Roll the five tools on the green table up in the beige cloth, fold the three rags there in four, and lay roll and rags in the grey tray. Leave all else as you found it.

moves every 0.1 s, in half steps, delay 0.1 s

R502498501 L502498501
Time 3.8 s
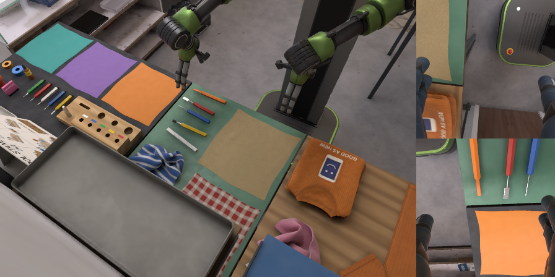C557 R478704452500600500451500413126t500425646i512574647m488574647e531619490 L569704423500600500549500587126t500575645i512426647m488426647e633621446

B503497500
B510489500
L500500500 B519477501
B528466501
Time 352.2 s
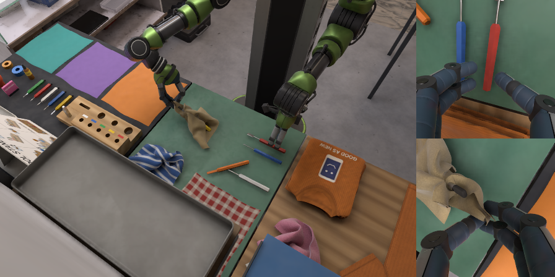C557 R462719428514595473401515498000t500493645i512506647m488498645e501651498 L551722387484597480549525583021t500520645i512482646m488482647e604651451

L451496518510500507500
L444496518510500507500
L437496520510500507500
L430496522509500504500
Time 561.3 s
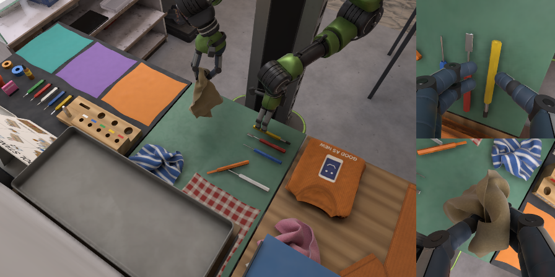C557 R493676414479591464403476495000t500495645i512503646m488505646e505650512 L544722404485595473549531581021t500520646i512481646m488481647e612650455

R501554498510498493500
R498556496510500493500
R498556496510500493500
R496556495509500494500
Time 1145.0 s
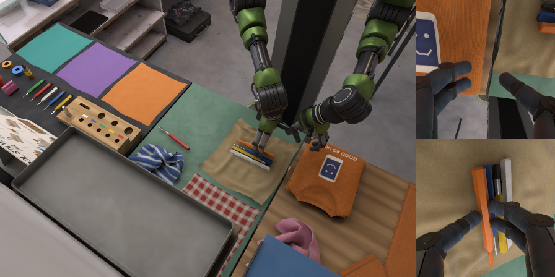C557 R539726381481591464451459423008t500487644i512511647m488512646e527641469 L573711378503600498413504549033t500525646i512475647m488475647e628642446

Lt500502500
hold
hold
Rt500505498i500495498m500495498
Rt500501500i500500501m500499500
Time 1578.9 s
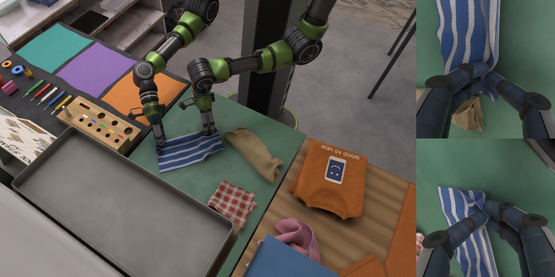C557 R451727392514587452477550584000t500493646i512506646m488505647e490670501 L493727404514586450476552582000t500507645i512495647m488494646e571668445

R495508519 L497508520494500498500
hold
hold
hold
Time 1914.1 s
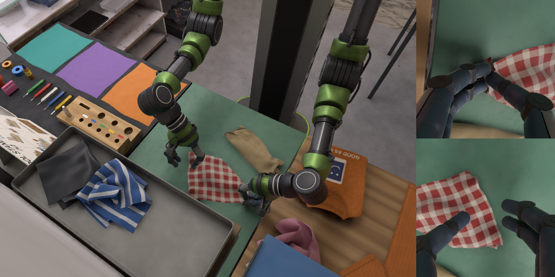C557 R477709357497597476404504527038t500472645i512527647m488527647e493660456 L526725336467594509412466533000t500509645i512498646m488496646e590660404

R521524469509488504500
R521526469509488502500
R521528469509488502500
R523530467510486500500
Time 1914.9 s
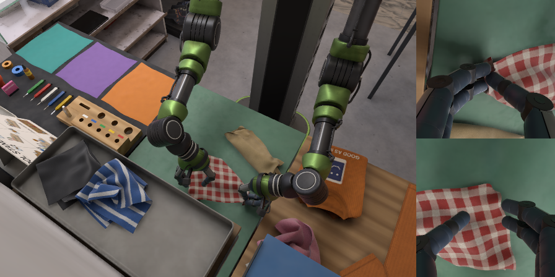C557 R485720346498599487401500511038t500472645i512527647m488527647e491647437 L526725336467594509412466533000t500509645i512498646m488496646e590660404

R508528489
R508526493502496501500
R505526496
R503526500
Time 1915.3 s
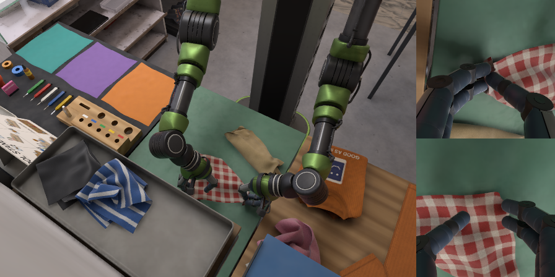C557 R486725344498599490400499508038t500472645i512527647m488527647e490640430 L526725336467594509412466533000t500509645i512498646m488496646e590660404

R502526501500500500500
R502524504
R500514503
hold
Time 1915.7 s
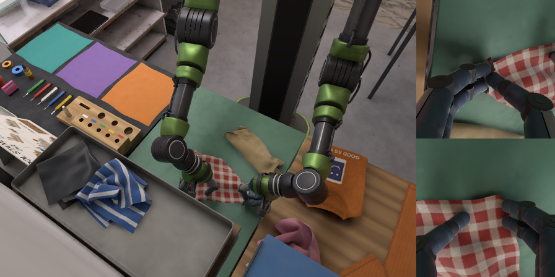C557 R486729343498599490400499508038t500472645i512527647m488527646e489636426 L526725336467594509412466533000t500509645i512498646m488496646e590660404

hold
hold
Rt500504500i500496500m500498501
Ri500495500m500497501
Rt500505500i500495500
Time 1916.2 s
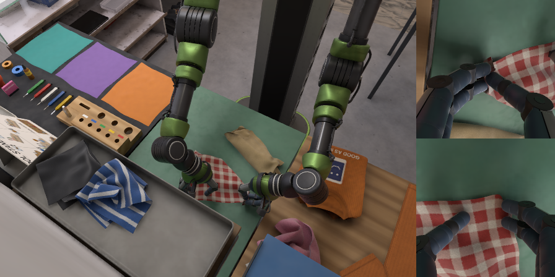C557 R486729343498599490400498508035t500473645i512526647m488526646e489634425 L526725336467594509412466533000t500509645i512498646m488496646e590660404

Rt500504500i500495500m500497501
Rt500504500i500495500m500497501
Rt500504500i500495500m500497501
Rt500504500i500495500m500497501
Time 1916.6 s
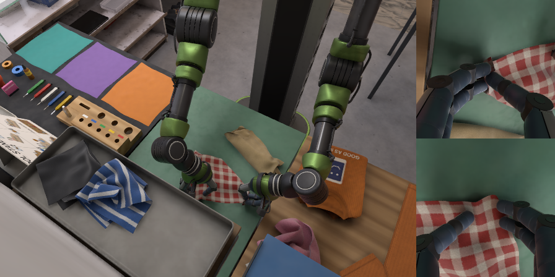C557 R486729343498599490400498508026t500478645i512520647m488523646e489634425 L526725336467594509412466533000t500509645i512498646m488496646e590660404

Rt500504500i500495500m500497501
Rt500505500i500495500m500497501
Rt500505500i500495500m500497501
Rt500505500i500495500m500497501
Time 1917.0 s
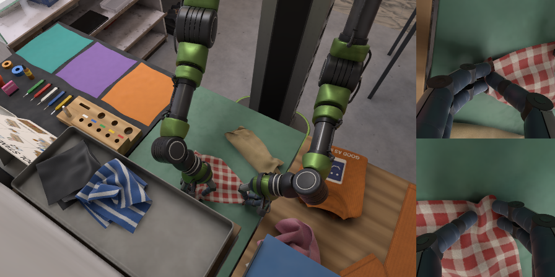C557 R486729343498599490400498508018t500483645i512515647m488520646e489634425 L526725336467594509412466533000t500509645i512498646m488496646e590660404

Rt500505500i500495500m500496501
Rt500505500i500495500
Rt500505500i500494500m500497501
Rt500506500i500494500m500496501
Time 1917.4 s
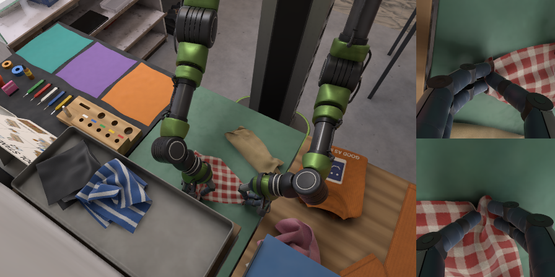C557 R486729343498599490400499508008t500487646i512509647m488516646e489634425 L526725336467594509412466533000t500509645i512498646m488496646e590660404

Rt500506500i500494500
Rt500506500i500494500m500496501
Rt500507499i500495499m500496500
Rt500503499m500495500
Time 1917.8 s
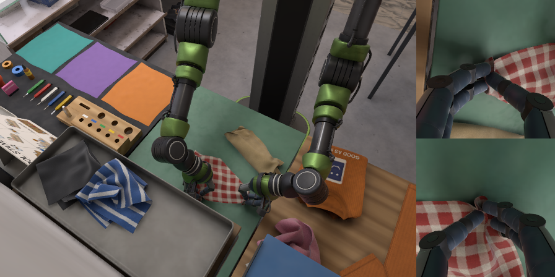C557 R486729343498599490400499508001t500490647i512504648m488511647e489634425 L526725336467594509412466533000t500509645i512498646m488497646e590660404

Ri500496499m500495500
Rm500495500
Rm500495500
Rm500495500
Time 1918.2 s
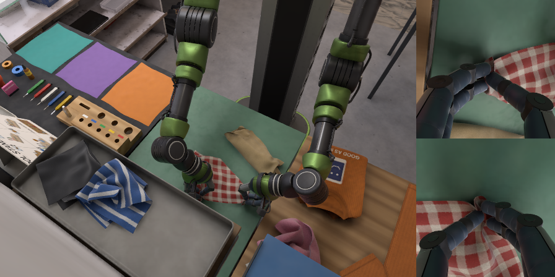C557 R486729343499599489400499508000t500489647i512503648m488507647e489634425 L526725336467594509412466533000t500509645i512498646m488497646e590660404

Rm500498500
Rt500509496i500493497m500496498
Rt500515493i500489495m500492496
Rt500519491i500486493m500489495
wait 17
R498488509498504496500 L498486503493494492500
R497468510497508490500 L495474506488488486500
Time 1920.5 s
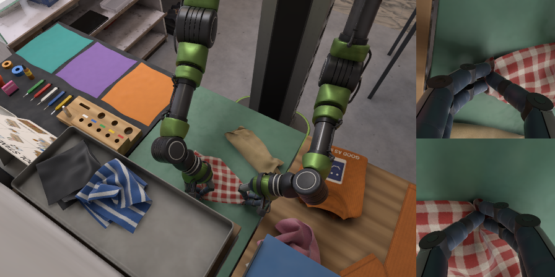C557 R486729343499599489400500508000t500492645i512501647m488501645e489635426 L526725336468594508411467532000t500509645i512498646m488497646e590660405

R495452514495512486500 L492464511482482481500
R494440515494512485500 L492460514480482480500
R492442517494512485500 L490460513480482480500
R492444517492512487500 L489460512482484481500
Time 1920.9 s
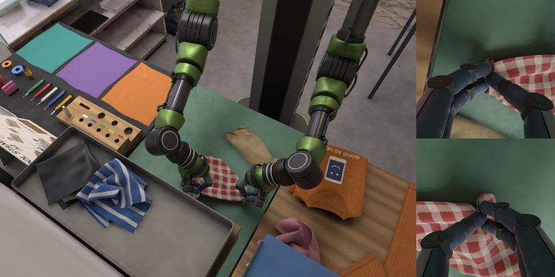C557 R485720345506599486401508515000t500493645i512501647m488500644e489645436 L524719337479598495405481526000t500509645i512498646m488497646e590664414

R491448516493510490500 L487460510486490489500
R490450517494510495500 L484458511490500497500
R487450520493510500500 L484456511492506501500
R486450525492510501500t500513494i500489494m500496498 L480454513492510504500
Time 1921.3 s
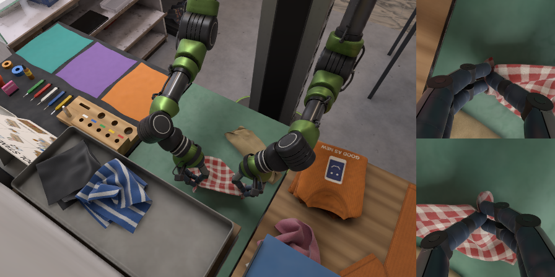C557 R483712347509598481403513520000t500493645i512501647m488500644e489651443 L522712339483598487404487524000t500509645i512498646m488497646e590665417

R484452528492508501500t500508496i500492496m500499499 L479452514492510504500
R481452531493508500500t500508497i500493497m500500499 L478452516494510505500
R479454531493508500500 L475452516495510504500
R479454531493510500500t500507497m500499500 L474450515495510504500
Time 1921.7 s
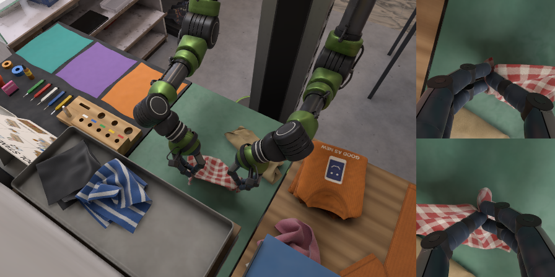C557 R481704351508597477404514524000t500493645i512502647m488502644e490655449 L519705341480597484406486530000t500509645i512498646m488497646e590665418

R476454532492510501500m500499500 L474448515494510505500
R476452532492510501500 L474448515492510504500
R477450530492508501500 L474448518492510504500
R477448527493508500500 L474448518492510504500
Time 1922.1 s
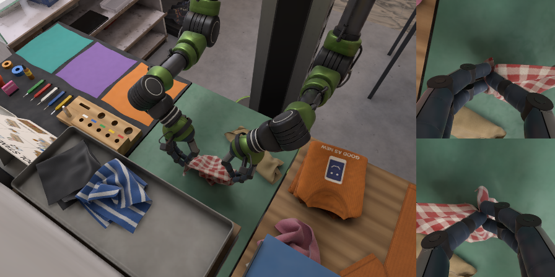C557 R476695357506595471406515529000t500493646i512502647m488502645e490659457 L513695343477595481408485537000t500509645i512498646m488497646e588665418

R478448526492508501500 L475446516494510505500
R476448525492508501500 L474446515494510505500
R476446525490506503500 L474444515494508505500
R476444525490506503500 L474444515492508507500
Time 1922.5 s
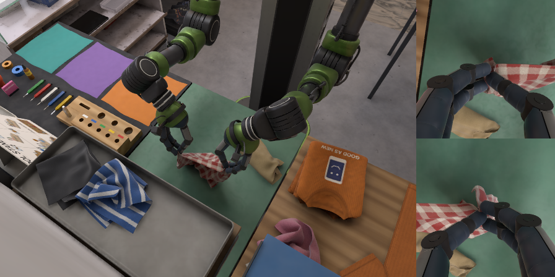C557 R472686361504594466407516533000t500493646i512502647m488502645e490661461 L508686346473594479411484543000t500509645i512498646m488497646e586664417

R476442525490506503500 L474444515492506507500
R476442525490506503500 L474442515491508506500
R476442525490506503500 L474442515491506506500
R476442525490506503500 L472440514491508506500
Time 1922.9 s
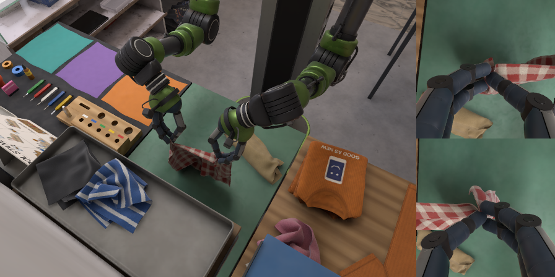C557 R467676365501592460408517535000t500493646i512502647m488502645e489662463 L504676348469592475413483547000t500509645i512498646m488496646e584664416

R476440525490506503500 L471440515492508507500
R475438523492506504500 L471438515492508507500
R473436522490506503500 L472436514492506507500
R473436522490506503500 L471436515492506504500
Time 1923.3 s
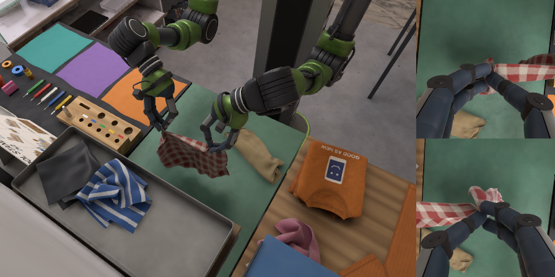C557 R463666369498589455409517538000t500493646i512502647m488502645e488662464 L498666351464589472416482552000t500509645i512498646m488496646e581662415

R475436523490506503500 L471436515492506504500
R476438522492506504500 L472438514491508506500
R484456515 L482456511
R492478507497502500500 L491476506
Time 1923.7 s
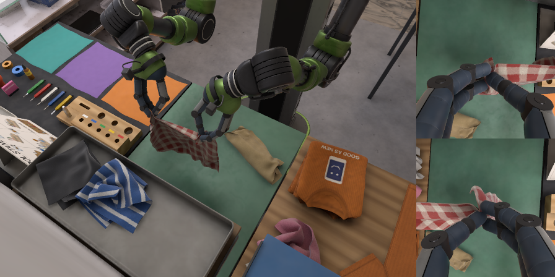C557 R458655372495587451410517540000t500493646i512502647m488502645e485661464 L493655353461587469419483556000t500509645i512498646m488496646e577660412

hold
R502498501
hold
hold
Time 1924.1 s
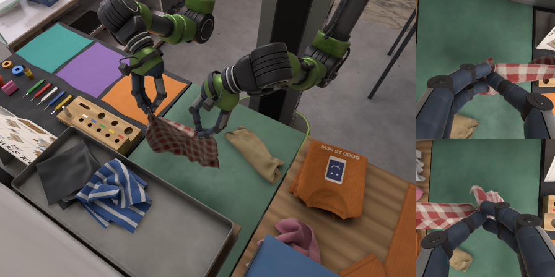C557 R458655372495587450410518540000t500493646i512502648m488502645e485661464 L493655353460587469419483556000t500509645i512498646m488496646e576660412

hold
hold
hold
hold
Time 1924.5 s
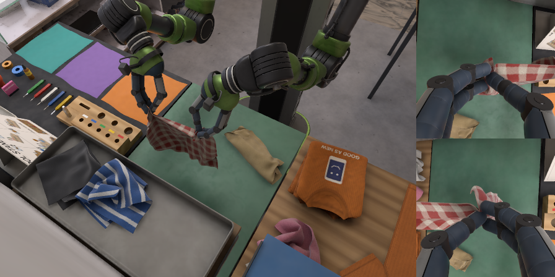C557 R458655372495587450410518540000t500493646i512502648m488502645e485661464 L493655353460586469419483556000t500509645i512498646m488496646e576660412

hold
hold
hold
hold
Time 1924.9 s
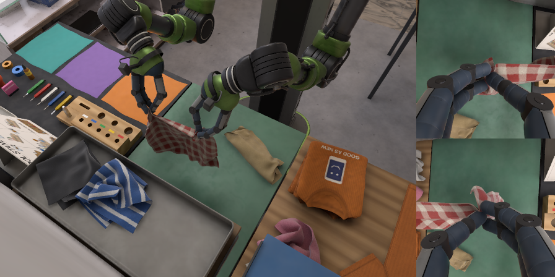C557 R458655372495587450410518540000t500493646i512502648m488502645e485661464 L493655353460587469419483556000t500509645i512498646m488496646e576660412

hold
hold
hold
hold
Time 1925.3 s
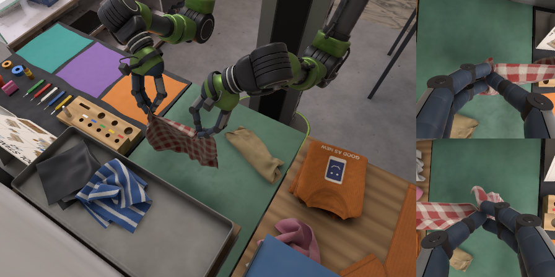C557 R458655372495587450410518540000t500493646i512502648m488502645e485661464 L493655353460587469419483556000t500509645i512498646m488496646e576660412

hold
hold
hold
hold
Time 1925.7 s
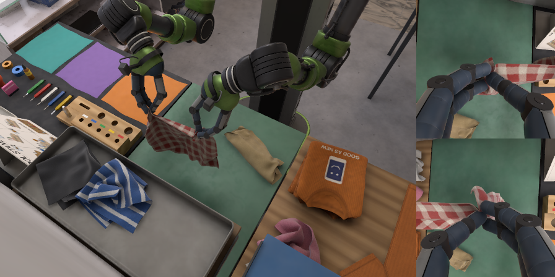C557 R458655372495587450410518540000t500493646i512502648m488502645e485661464 L493655353460586469419483556000t500509645i512498646m488496646e576660412

hold
hold
hold
hold
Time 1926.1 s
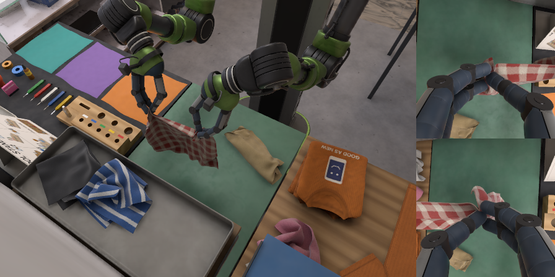C557 R458655372495587450410518540000t500493646i512502648m488502645e485661464 L493655353460587469419483556000t500509645i512498646m488496646e576660412

hold
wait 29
R491502486 L491502486
R480506470 L483506470
R473510457 L474510458
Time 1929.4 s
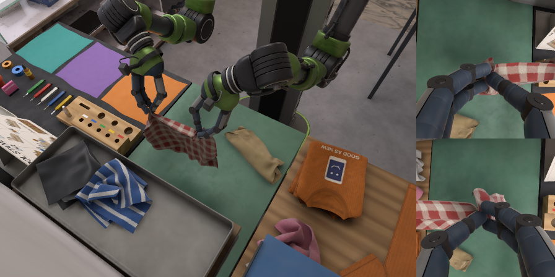C557 R457655371495587450410518540000t500493645i512503648m488502645e484660463 L492655352460586469419483556000t500509645i512498646m488496646e575659411

R473514457 L474514455
R475516461 L475516461
R477518465 L478518463
R479518469 L480518470
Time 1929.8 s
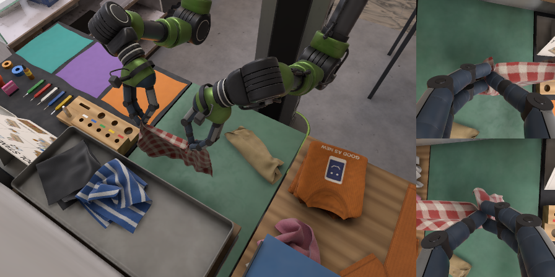C557 R452658363495587450410518540000t500493645i512503648m488502645e481657458 L487658344460587470419483556000t500509645i512498646m488496646e572656406

R481520473 L482520471
R482522474 L482524474500500500500
R482526474502500501500 L482528474503500500500
R484532475503500500500 L484532475
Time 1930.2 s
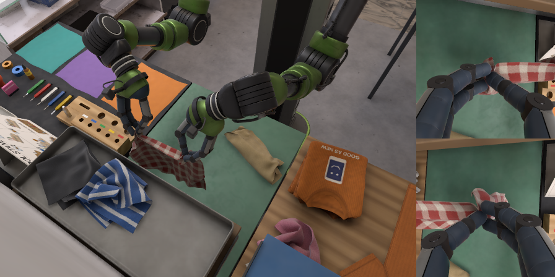C557 R448662358495587450410518540000t500493645i512503648m488502645e479656456 L483662338461587470419483556000t500509645i512498646m488496646e570654404

R484534478504500498500 L487534478504500498500
R489536484 L489536482
R492536491503500500500 L493536490502500497500
R499536502504500498500 L499536502504500498500
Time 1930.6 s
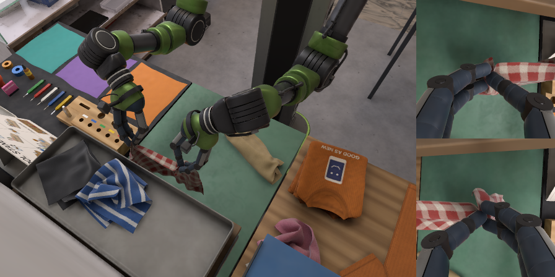C557 R445668354496588452410518540000t500493645i512503648m488502645e478654454 L480668334461588472419482556000t500509645i512498646m488496646e569653402

R506534512505500496500 L505534514505500496500
R513534525505500496500 L512534527507500498500
R518534536507500498500 L518534536505500496500
R521532541507500498500 L523532543505500496500
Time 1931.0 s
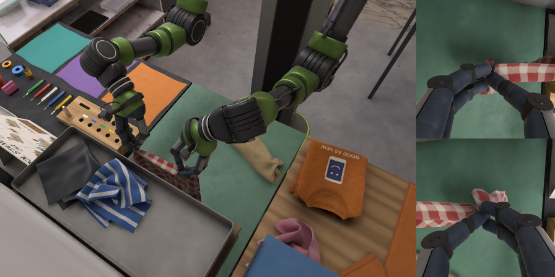C557 R446675356498589455410518540000t500493645i512503648m488502645e480656456 L481675337463589475418482555000t500509645i512498646m488496646e571655404

R523532543508500496500 L525532544505500496500
R523532540 L524532541507500498500
R521534539505500496500 L522534537
R521532536 L522534534504500498500
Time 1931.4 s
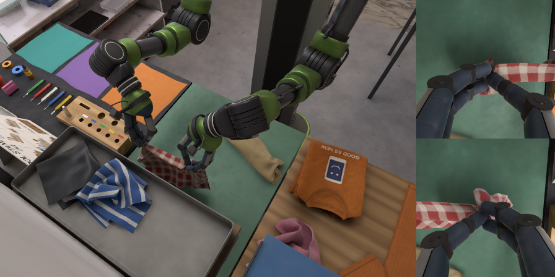C557 R450681363499591458411518541000t500493645i512503648m488502645e483660462 L485680344465591478418482554000t500509645i512498646m488496646e575658409

R521532536504500498500 L522532534504500498500
R521532536 L521532536
R521532536504500498500 L521530536504500498500
R522532537 L521532536
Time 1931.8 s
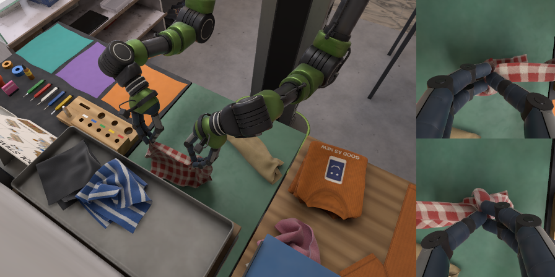C557 R453687369501592460411519542000t500493645i512503648m488502645e487663467 L488686350466592480418481554000t500509645i512498646m488496646e578661414

R521530536504500498500 L521532536504500498500
R522532537 L522532537504500498500
R522532537504500498500 L522532537504500498500
R522532537 L522532537502500497500
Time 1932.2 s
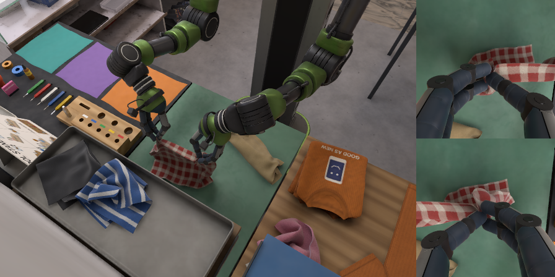C557 R457692376502592462411519542000t500493645i512503648m488502645e490665473 L492692356467593482418481554000t500509645i512498646m488496646e582664419

R521532539504500498500 L523532540502500497500
R523532540504500498500 L523532540504500498500
R523530540 L523532540504500498500
R524532541504500498500 L524532538504500498500
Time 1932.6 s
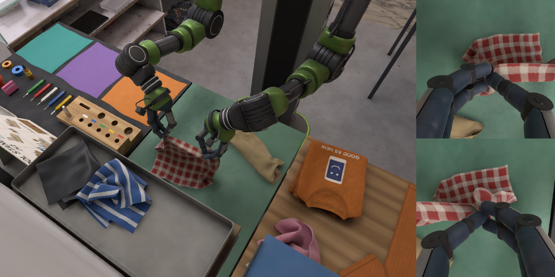C557 R460698382503593464411519542000t500493645i512503648m488502645e494667478 L495698363468593483417481553000t500509645i512498646m488496646e587666425

R523532540 L524532541
R524532541504500498500 L526532542504500498500
R524532541 L526532542
R525532544504500498500 L524532541504500498500
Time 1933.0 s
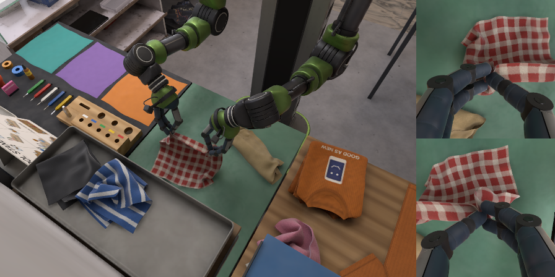C557 R464704389504594466412519543000t500493645i512503648m488502645e499668484 L499704369469594485417481553000t500509645i512498646m488496646e592668430

R525532544504500498500 L525534544
R525532544504500498500 L525532544504500498500
R525532544504500498500 L526532545
R526532545 L527532543504500498500
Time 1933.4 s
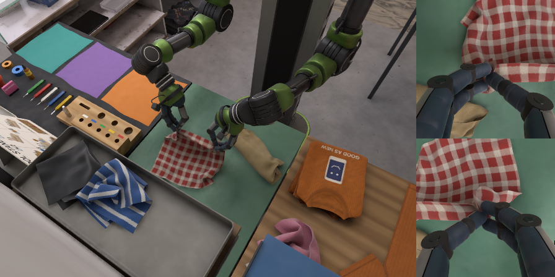C557 R468710396505595468412519543000t500493645i512503648m488502645e503669491 L503710377470595487417481552000t500509645i512498646m488496646e597669436

R525530544504500498500 L524530541
R517520530 L517520530
L510510517
R502502504
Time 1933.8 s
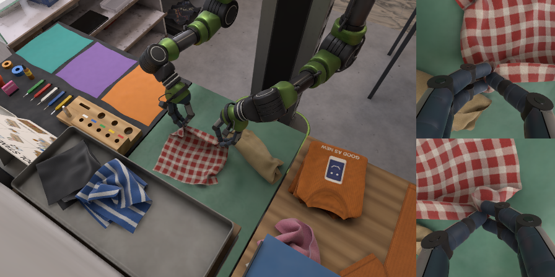C557 R472714403506595469412519543000t500493645i512503648m488502645e507669495 L507714383471595488417481552000t500509645i512498646m488496646e601669440

hold
hold
hold
hold
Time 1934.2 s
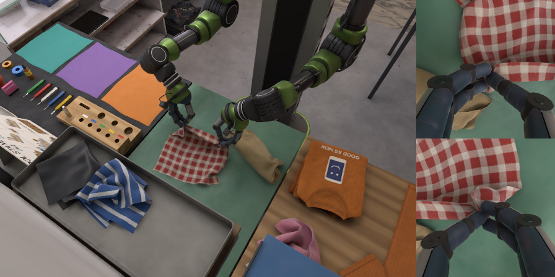C557 R472715403506595470412519543000t500493645i512503648m488502645e507670495 L507714383471595489417481552000t500509645i512498646m488496646e601669440

hold
R502498501
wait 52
R500498500 L500498500
R499490494502500501500 L498490496501498498500
R496480489 L497480490501496496500
R493474482504498501500 L495474486502496494500
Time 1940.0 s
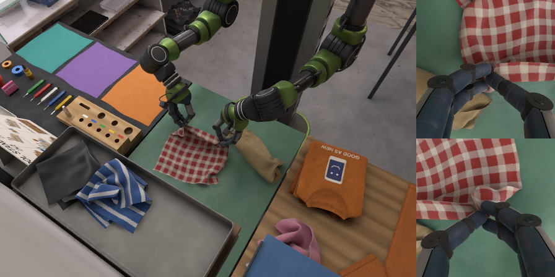C557 R472714402505595470412519544000t500493645i512503648m488502645e506669494 L507713383472595489416481551000t500509645i512498646m488496646e600669439

R490474480504496501500 L494474485502496494500
R490478477506496502500 L492480484502496494500
R490482477506496502500 L493482482501496496500
R491486476506498502500 L493486480502496494500
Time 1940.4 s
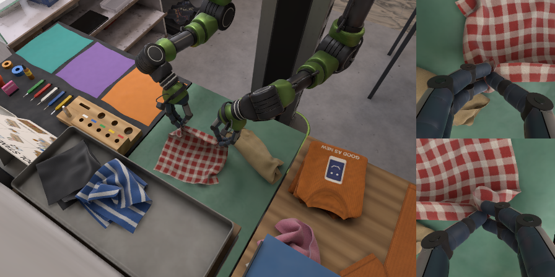C557 R470710398505596474411517542000t500493645i512503648m488502645e502669489 L505710380476596489414484549000t500509645i512498646m488497646e597669436

R489490474506498502500 L493490480502494494500
R489492472508498503500 L490492477503494492500
R489494469508496503500 L490494477502494491500
R489494469508496503500 L489494474502494491500
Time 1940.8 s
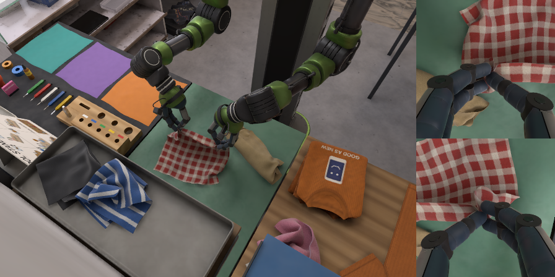C557 R468708393504597478410514542000t500493645i512503648m488502645e498668483 L504708376480597490412487546000t500509645i512498646m488497646e593668432

R489496469508496503500 L491496476502494494500
R487496468508496503500 L491496473502494494500
R487496468508496503500 L491496473503496492500
R487498468508498503500 L489498472503496492500
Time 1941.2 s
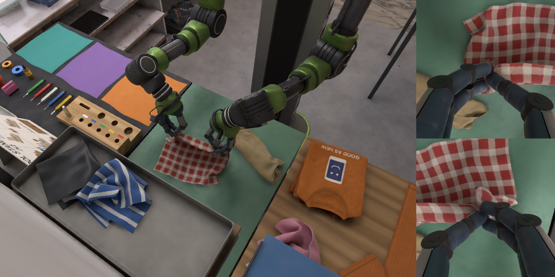C557 R465708387503598483409510540000t500493645i512503648m488502645e494666476 L502708371485598491410490543000t500509645i512498646m488497646e588667428

R487502468508498503500 L489504474503496492500
R487510468508498503500 L489510472503496492500
R487514468509498502500 L489514472504496491500
R487518468509498502500t500508497 L489518472504496491500
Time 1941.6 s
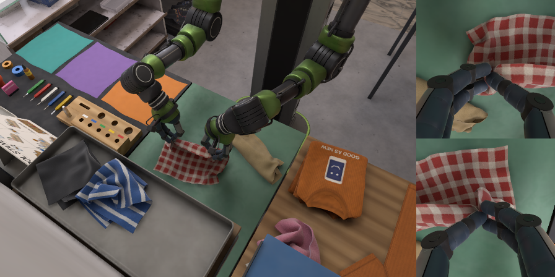C557 R463710382502599488408507539000t500493645i512503648m488502645e491664469 L500709366490599493409493540000t500509645i512498646m488497646e583665422

R487520468508498503500t500509496i500490495m500497499 L489520472503496492500
R490522470508498503500t500511495i500489494m500496498 L489522474503498492500
R491522473508498503500t500512494i500488494m500495498 L489522474503498492500
R492520474508498503500t500513493i500487493m500494497 L491520478503498492500
